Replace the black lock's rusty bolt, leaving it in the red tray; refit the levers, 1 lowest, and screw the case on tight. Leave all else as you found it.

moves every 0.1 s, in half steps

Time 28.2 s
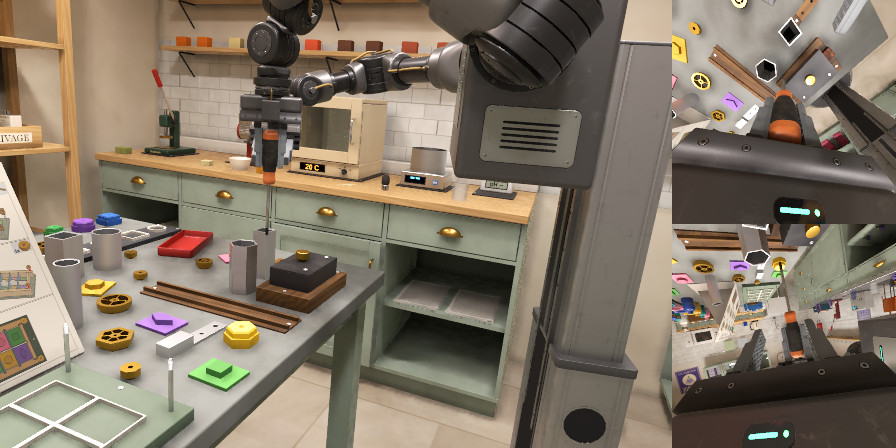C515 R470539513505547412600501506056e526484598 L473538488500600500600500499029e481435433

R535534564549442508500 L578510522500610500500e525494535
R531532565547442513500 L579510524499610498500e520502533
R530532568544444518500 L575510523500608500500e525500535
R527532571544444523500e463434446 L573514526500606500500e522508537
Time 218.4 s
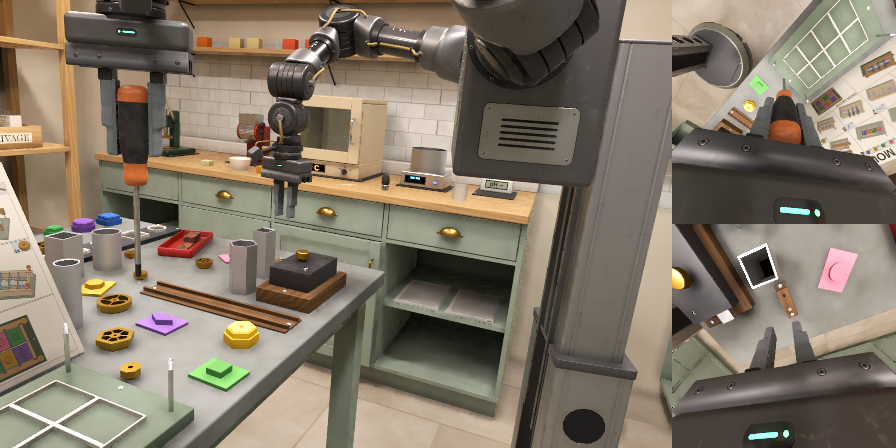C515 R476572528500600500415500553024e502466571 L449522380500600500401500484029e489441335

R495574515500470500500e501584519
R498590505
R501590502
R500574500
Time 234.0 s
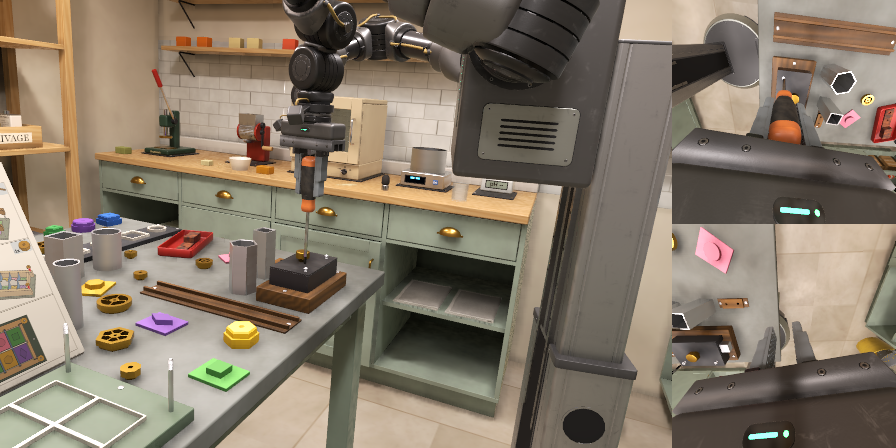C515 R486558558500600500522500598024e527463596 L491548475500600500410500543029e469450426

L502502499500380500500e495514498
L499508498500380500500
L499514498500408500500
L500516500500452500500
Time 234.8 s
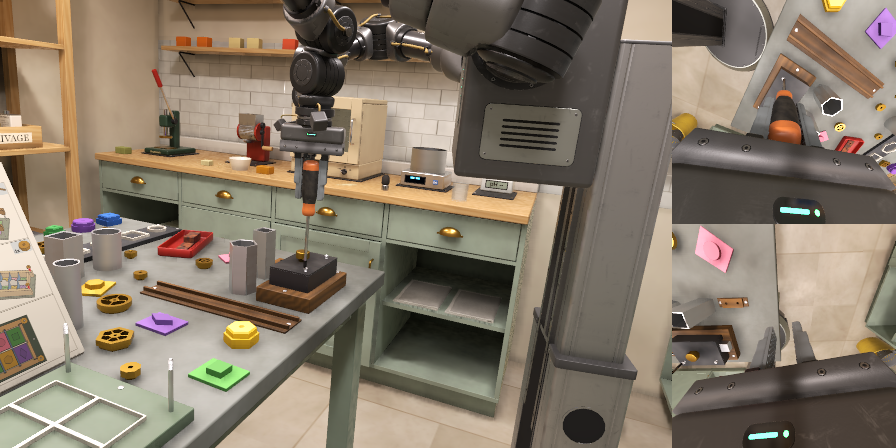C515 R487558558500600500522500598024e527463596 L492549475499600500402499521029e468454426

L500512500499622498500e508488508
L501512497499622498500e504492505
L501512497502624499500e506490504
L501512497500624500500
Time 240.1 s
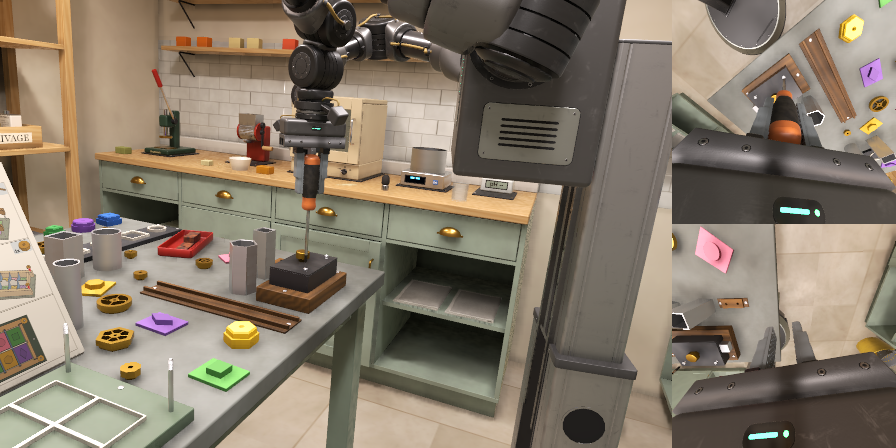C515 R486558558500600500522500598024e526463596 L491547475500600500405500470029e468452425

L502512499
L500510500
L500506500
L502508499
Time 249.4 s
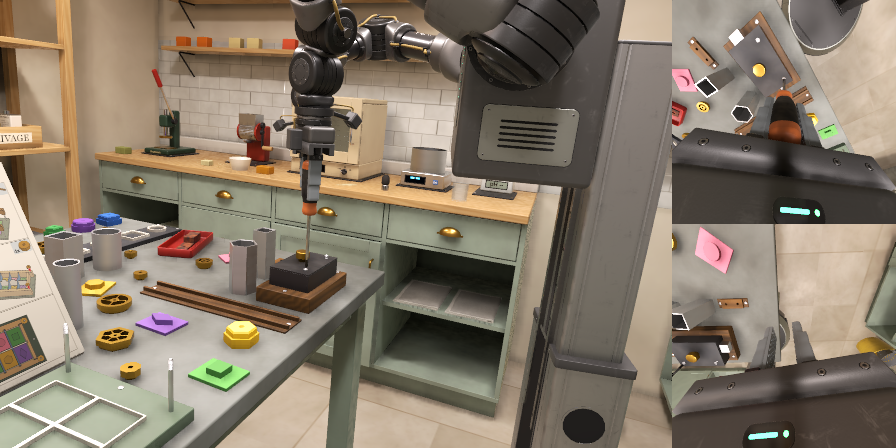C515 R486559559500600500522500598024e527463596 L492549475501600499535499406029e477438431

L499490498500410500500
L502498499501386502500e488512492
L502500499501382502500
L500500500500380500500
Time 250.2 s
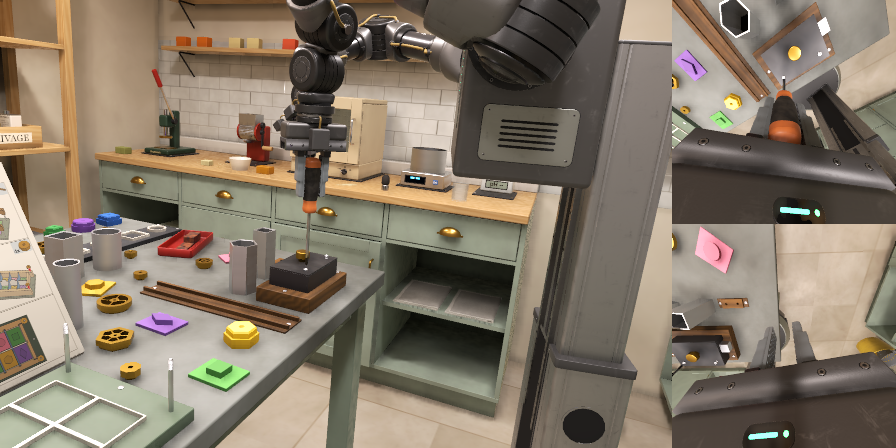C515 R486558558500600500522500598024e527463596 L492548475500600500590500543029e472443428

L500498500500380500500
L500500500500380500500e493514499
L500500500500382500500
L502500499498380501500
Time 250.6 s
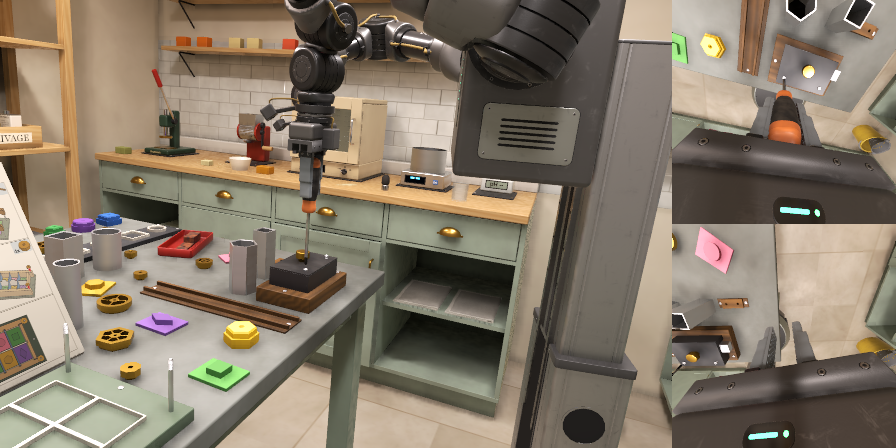C515 R486558558500600500522500598024e526463596 L492548475500600500527500596029e471447427

L503500501500380500500e496512500
L500500500500380500500
L500500500500382500500
L500500500500380500500
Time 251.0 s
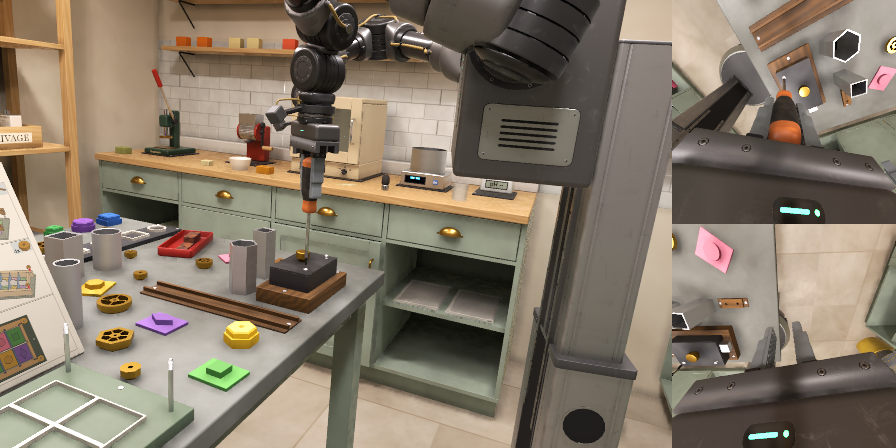C515 R486558558500600500522500598024e527463596 L492548475500600500444500583029e469450426

L500500500500380500500e495512498
L500500500500382500500
L500500500500380500500
L500504500500380500500
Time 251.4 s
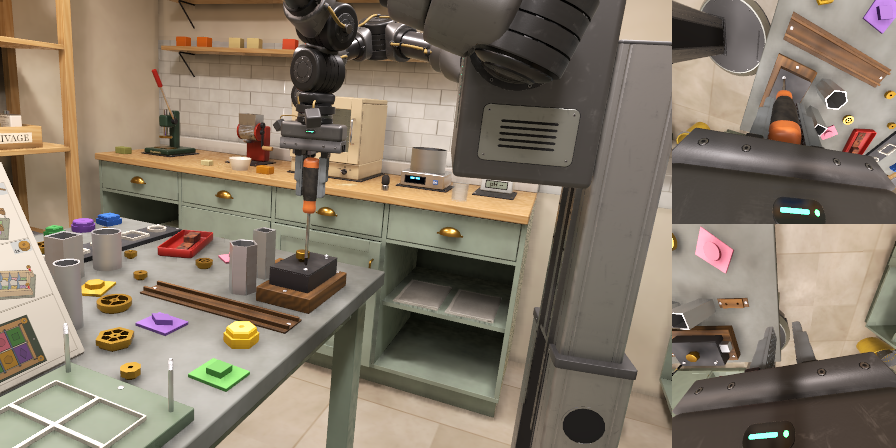C515 R486558558500600500522500598024e527463596 L492548475499600500401499512029e468453426

L500510500500388500500e494520500
L500516500499428498500e494518500
L499518498500478500500e497512503
L500512500500542500500e502500506
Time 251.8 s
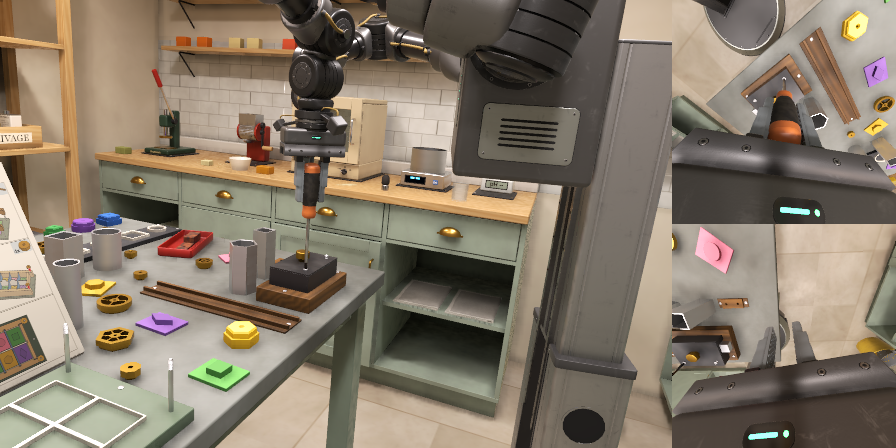C515 R486558558500600500522500598024e527463596 L492551475500600500403500475029e467457426

L502508499500590500500
L502508499500616500500
L499508498500622500500
L499508498499622498500e506488504
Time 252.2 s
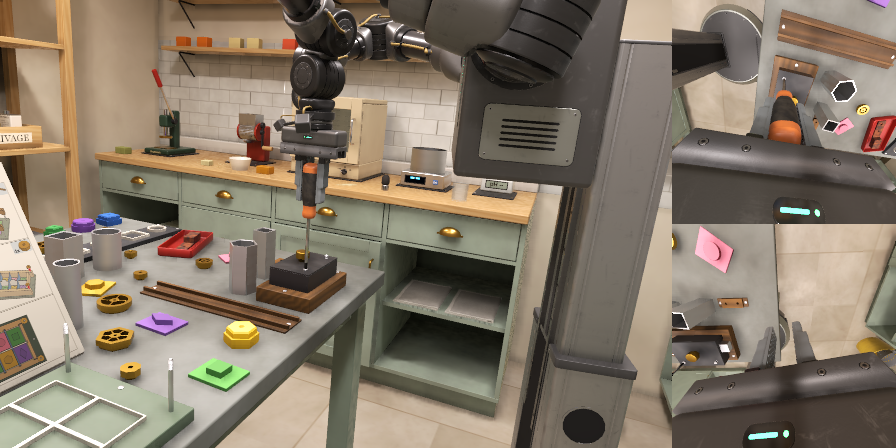C515 R486558558500600500522500598024e526463596 L492551475500600500414500551029e468454426

L499508498500622500500e507486506
L502508499500622500500e508486508
L502508499500622500500e507488506
L500508500500624500500e507488506
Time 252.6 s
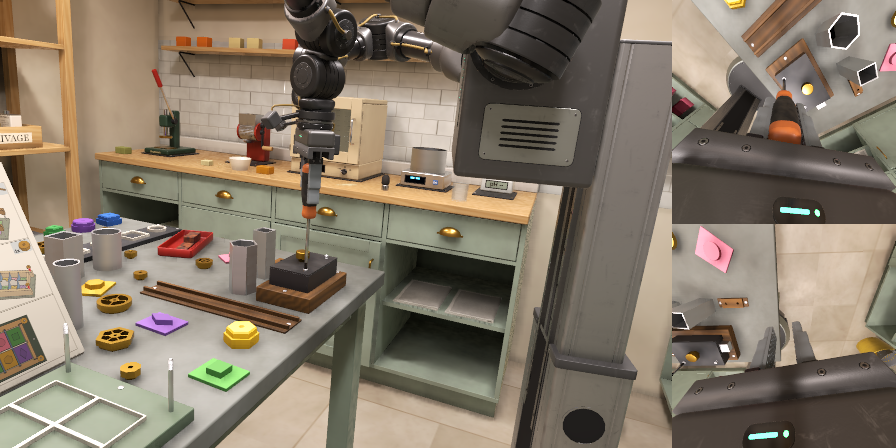C515 R486558558500600500522500598024e526463596 L492551475500600500482500598029e469450427

L499508498500622500500e506490504
L499508498500622500500e507488506
L499508498502622499500e505490502
L500508500500622500500e507490506
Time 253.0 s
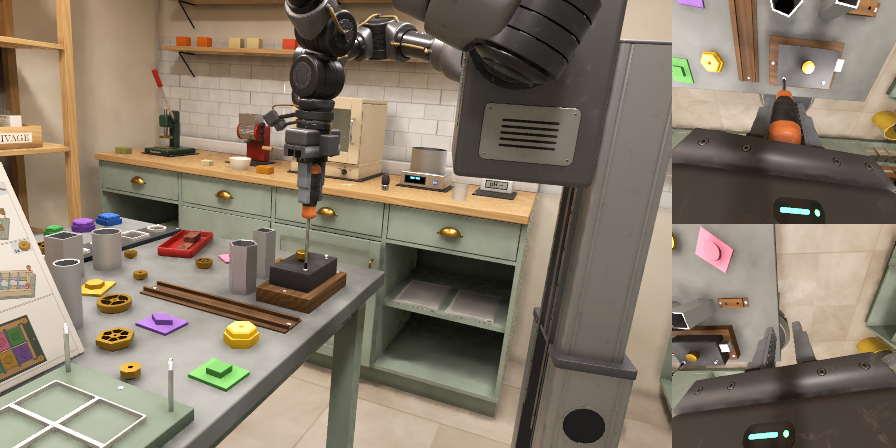C515 R486558558500600500522500598024e526463596 L492551475500600500562500578029e471447428

L500508500500624500500e508488508
L500508500500624500500e508488508
L500508500500624500500e508488508
L500508500499626498500e509490507
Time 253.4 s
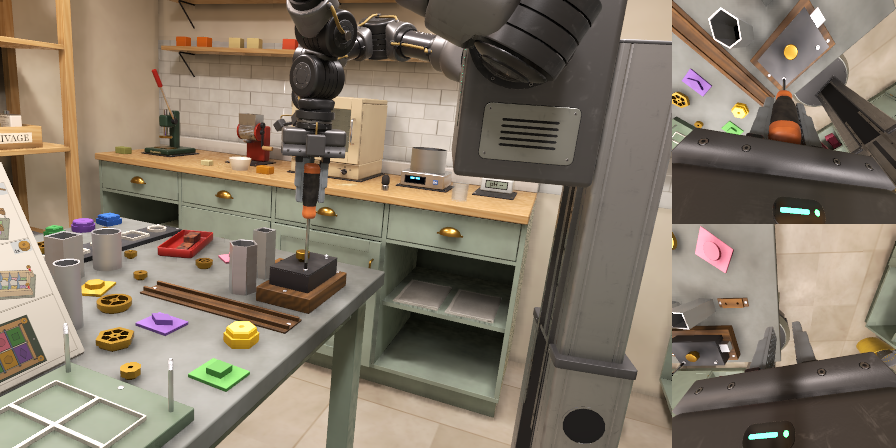C515 R486558558500600500522500598024e526463596 L492551475500600500600500506029e473444429

L500508500499628498500e510488509
L500508500500628500500e510488509
L500508500500628500500e511488511
L500508500500628500500e512488513
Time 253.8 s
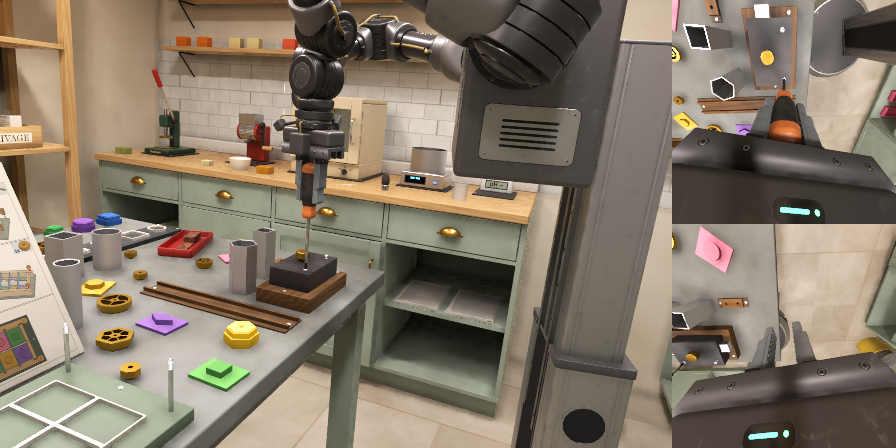C515 R486558558500600500522500598024e526463596 L492551475500600500570500429029e475441431

L500508500499622498500e511490511
L500508500500582500500e508494510
L499508498500540500500
hold
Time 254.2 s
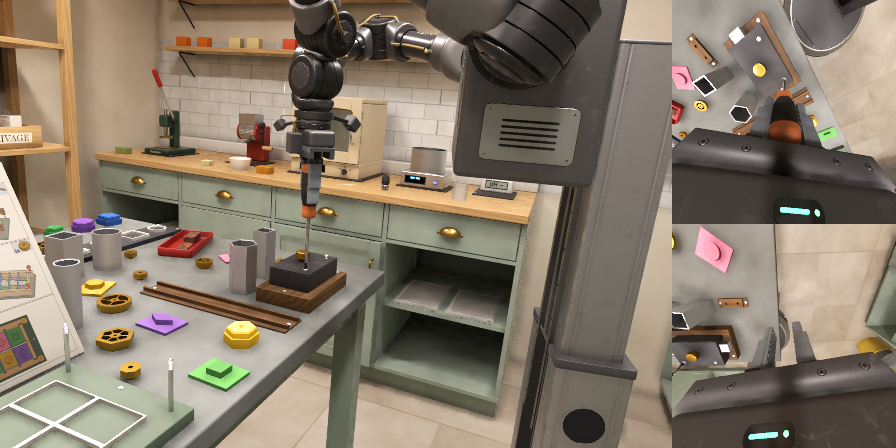C515 R486558558500600500522500598024e526463596 L492551475500600500534500406029e477439432

hold
hold
L502498499
L502486499500506500500
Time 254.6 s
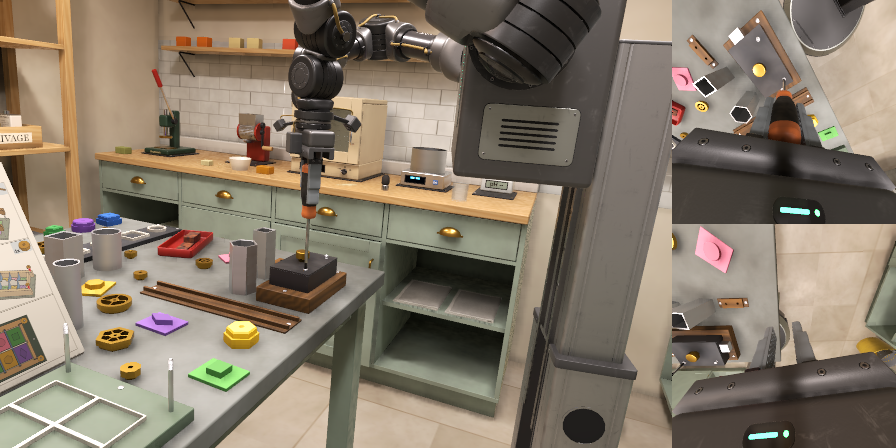C515 R486559558500600500522500598024e527463596 L492551475500600500534500406029e477439431

L503472501500492500500
L504460505498472501500
L508468508498438501500
L510492513500410500500
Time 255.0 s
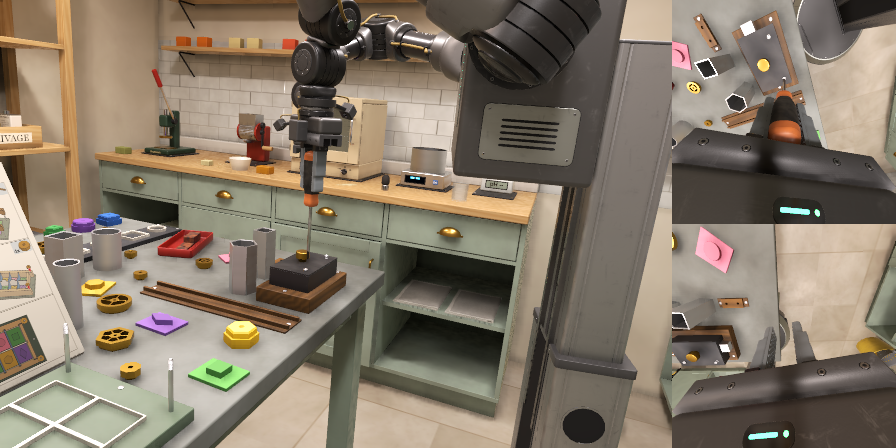C515 R487558558500600500522500598024e527463596 L493545477500600500561500420029e478436430

L508502518500394500500e495514509
L506502519500390500500e498514512
L508502518500388500500e495516509
L509500518500390500500e495518509
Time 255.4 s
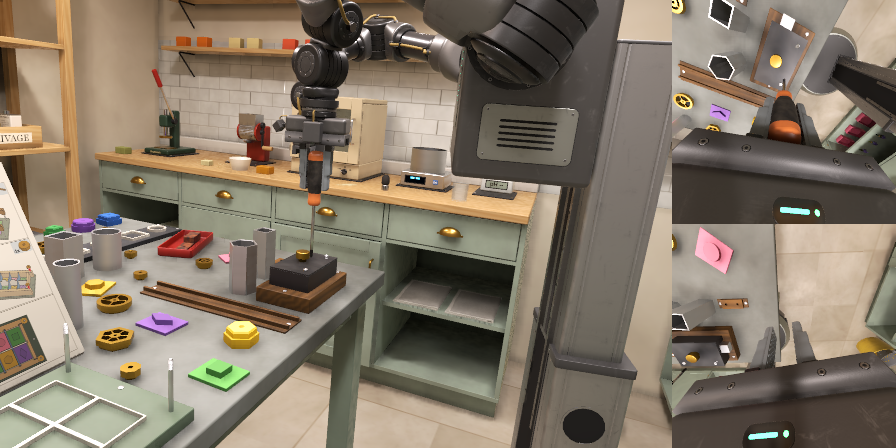C515 R486559559500600500522500598024e527463596 L494546481500600500599500486029e477439432

L511500515500388500500e496518510
L511500515500388500500e496518510
L509500518500390500500e496520510
L508502518500388500500e496522512
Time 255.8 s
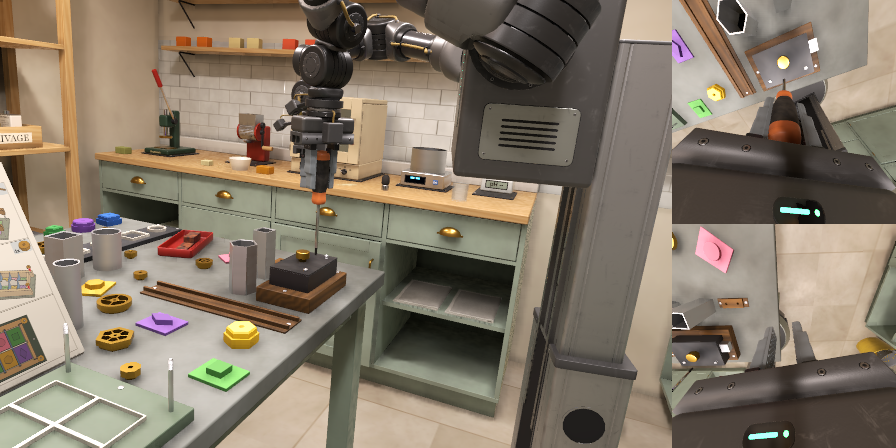C515 R486558558500600500522500598024e526463596 L496546484500600500579500562029e476443435

L507502517500388500500e500520515
L509500516500390500500
L509498516500388500500
L509500516500388500500
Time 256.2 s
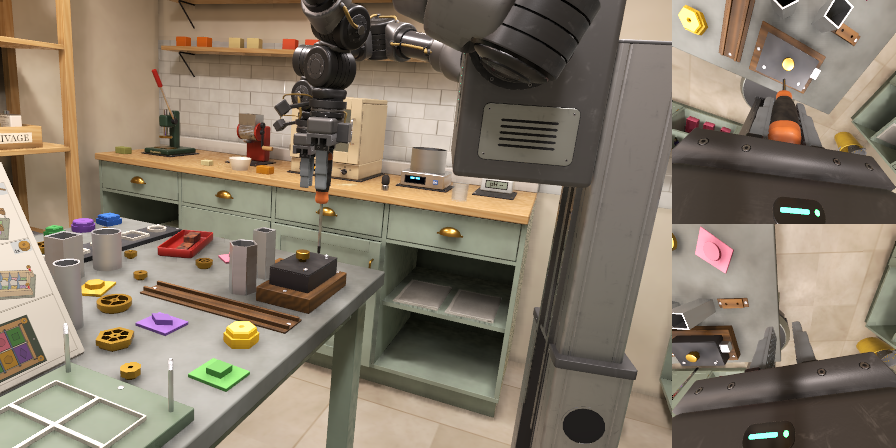C515 R486558558500600500522500598024e526463596 L498546488500600501510499599029e475447437

L509500518500388500500
L509502518498390501500
L509500518498390501500e502518516
L509500518500388500500e502518514
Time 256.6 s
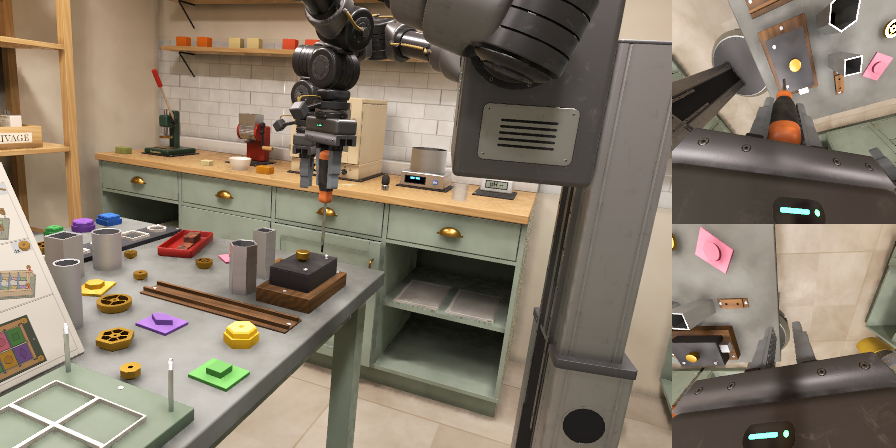C515 R486558559500600500522500598024e526463596 L499546491500600500436500577029e475452440

L509500518500388500500e501520513
L509500516500390500500e509508516
L509500516500390500500e511498515
L507500517500394500500e508502514
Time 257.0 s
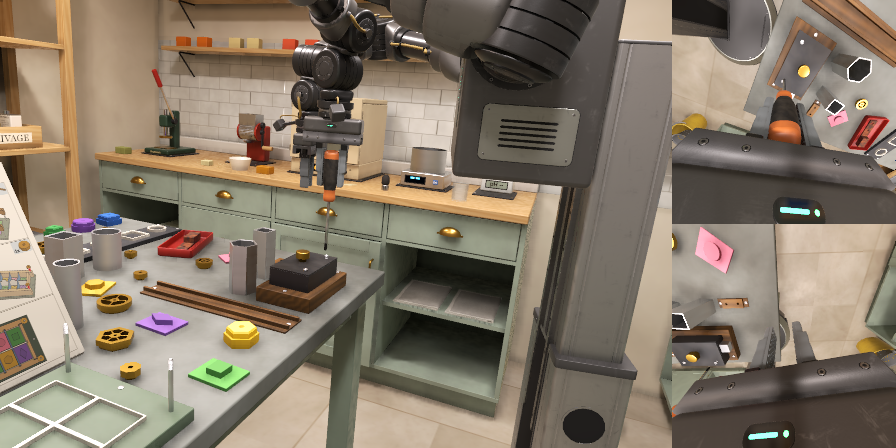C515 R486558558500600500522500598024e527463596 L501546495500600500400500509029e477454443

L508500514500412500500
L506500508500436500500
L502500504500464500500
hold
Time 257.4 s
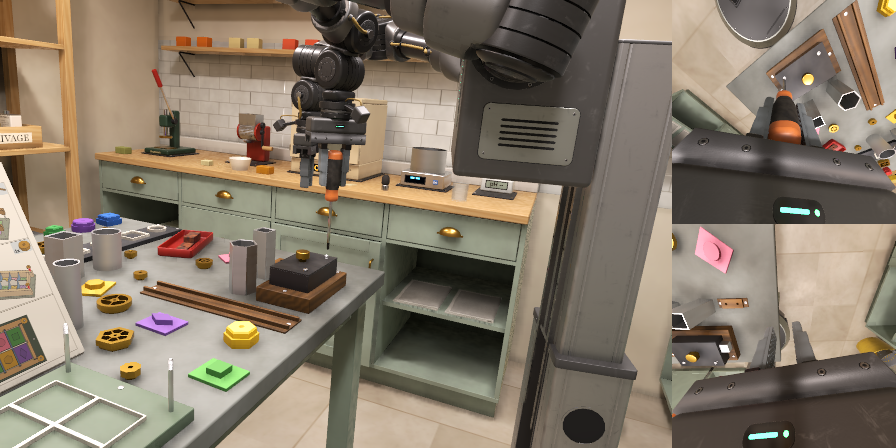C515 R486559558500600500522500598024e526463596 L502546497500600500405500470029e477457445

hold
hold
L499508498
L499518498
L497522499
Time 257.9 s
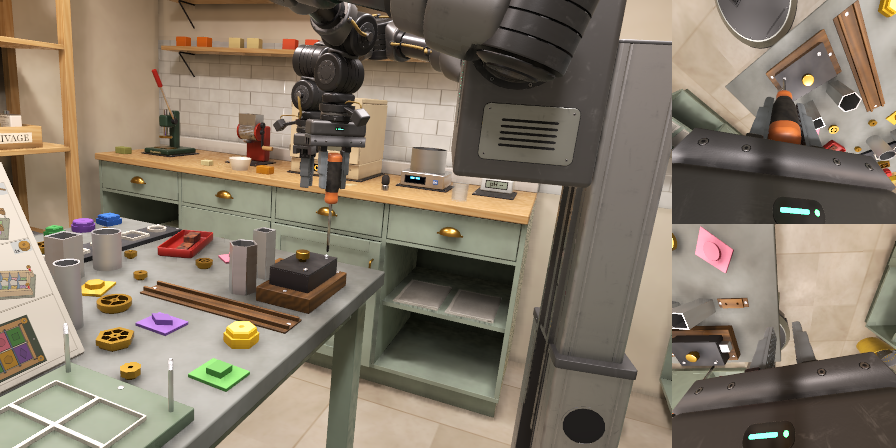C515 R486558558500600500522500598024e526463596 L502548497500600500405500470029e477458445

L498518501501508502500
L500510500501546502500
L501506497500590500500e508482503
L499504498500616500500
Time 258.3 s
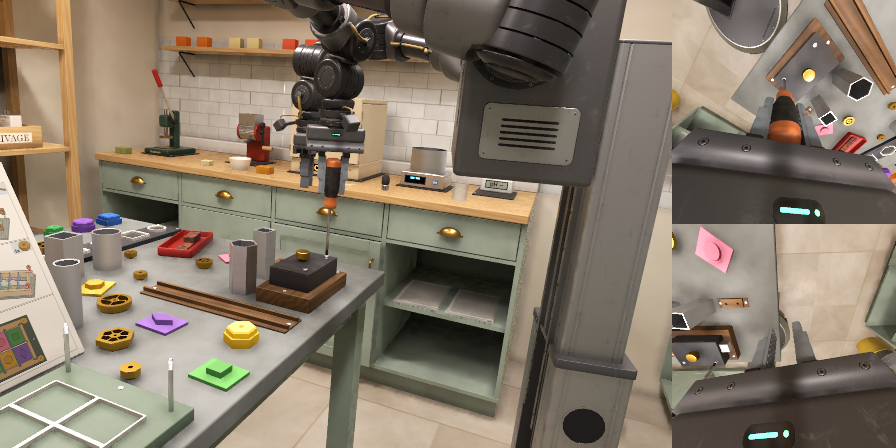C515 R486558558500600500522500598024e526463596 L501550497500600500400500501029e477458446

L499504498500620500500
L500504500500622500500
L500504500498620501500e516474508
L500504500498620501500
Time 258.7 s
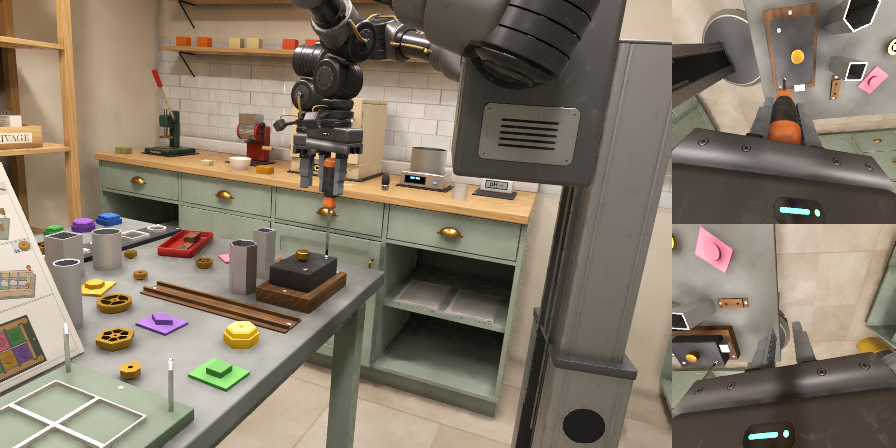C515 R486559558500600500522500598024e526463596 L501550497500600500435500576029e479453446

L500506500500620500500
L500506500500622500500e519474509
L500506500500620500500
L500506500500620500500
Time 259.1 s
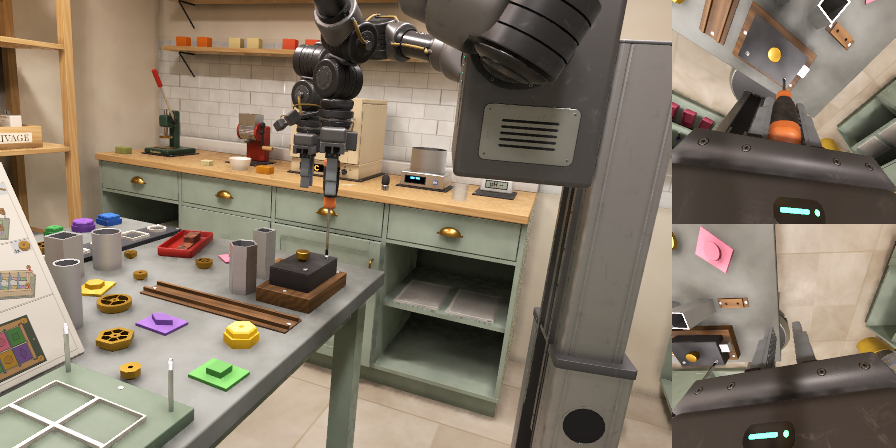C515 R486558558500600500522500598024e526463596 L501550497500600500515500599029e483447448

L500506500500620500500e506494504
L500506500500622500500
L500506500502622499500e495506498
L500506500502622499500
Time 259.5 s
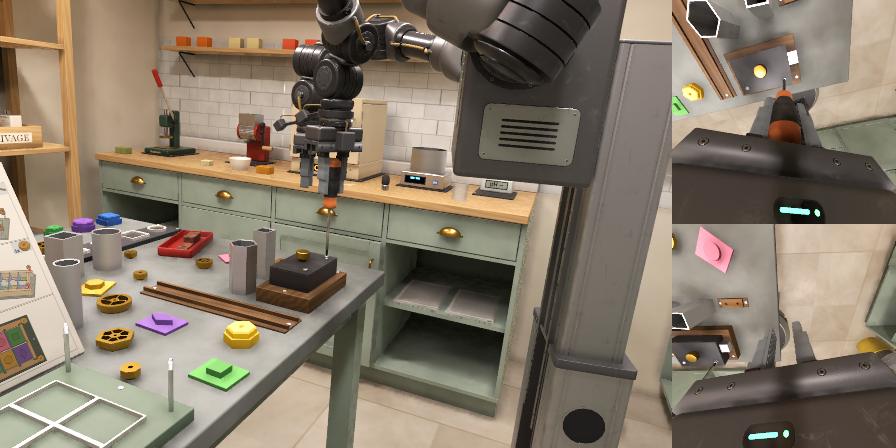C515 R486558558500600500522500598024e526463596 L501550497500600500584500554029e484445448

L500506500502622499500e498506501
L501506502500620500500e498504501
L503506501500620500500e496508502
L500506500500622500500e498504501
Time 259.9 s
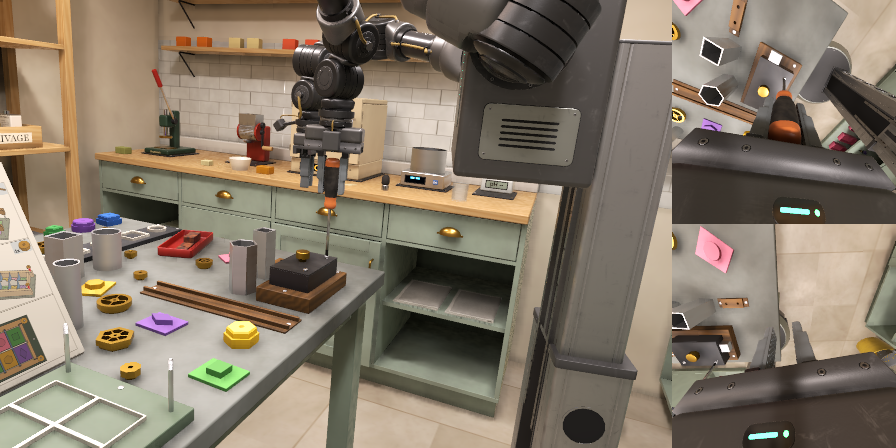C515 R486558558500600500522500598024e526463596 L501550497499600500596500472029e484445449

L500506500501622497500e495506498
L500506500501622497500e497506499
L502506499499614498500
L502506499500572500500
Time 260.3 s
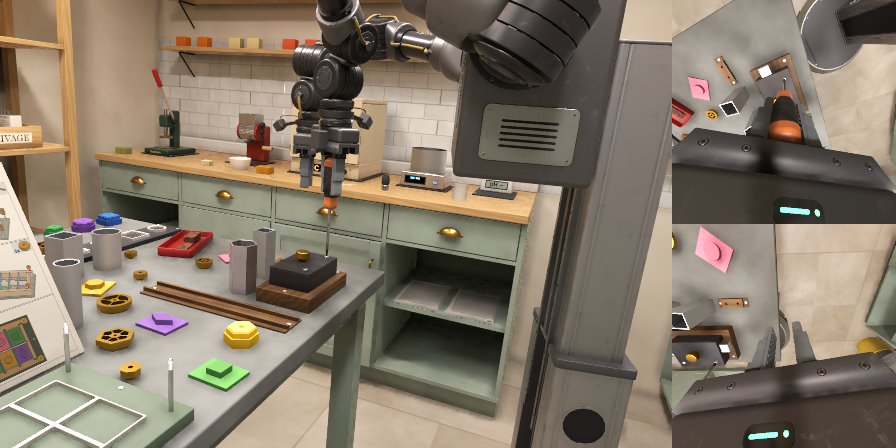C515 R486558558500600500522500598024e527463596 L501550497500600500543500410029e485445449

L502506499500530500500
hold
hold
L500492500
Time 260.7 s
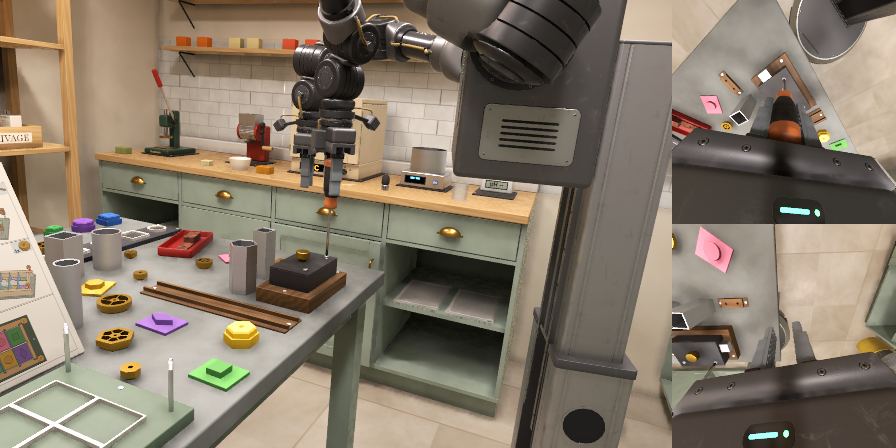C515 R486558558500600500522500598024e527463596 L501550497499600500531500405029e485444449

L500482500499492498500
L500480500499454498500
L500490500500410500500
L499498498501386502500
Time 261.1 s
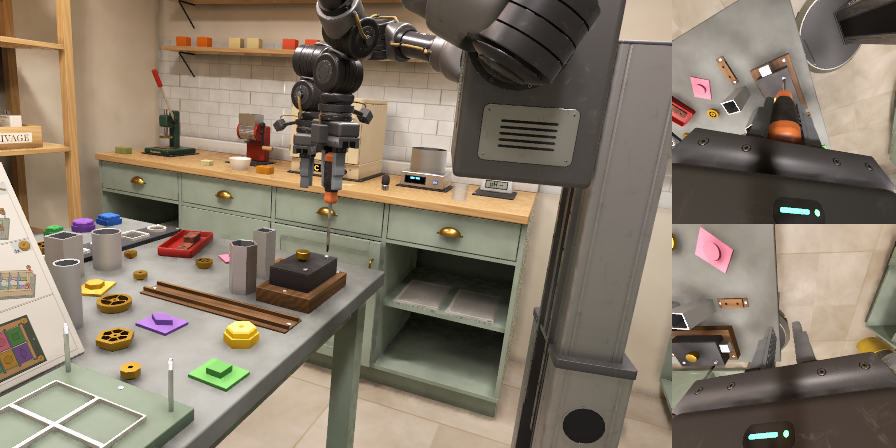C515 R486558558500600500522500598024e527463596 L501547497500600500559500419029e484444447

L499500498500382500500
L500500500500380500500
L500500500500382500500
L500500500500382500500
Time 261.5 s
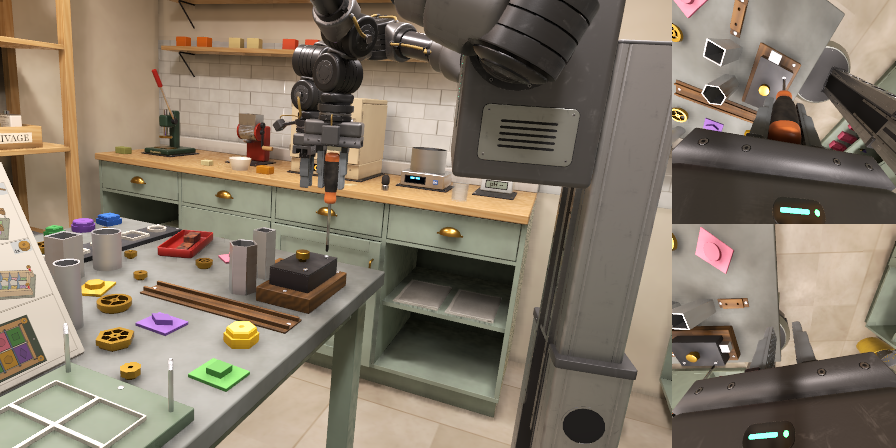C515 R486558558500600500522500598024e527463596 L501548497500600500600500491029e480450446

L499500498500380500500e487520495
L499500498498380501500
L501500497498380501500
L502500499500382500500
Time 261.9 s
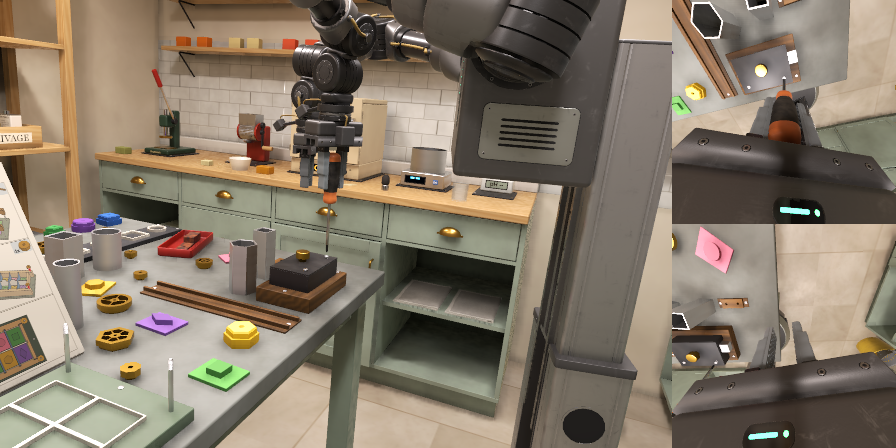C515 R486558558500600500522500598024e526463596 L501548497500600500572500570029e478455445

L500500500500382500500e494510496
L500498500500380500500e503496501
L501498497498380501500
L502498499500380500500e503496501
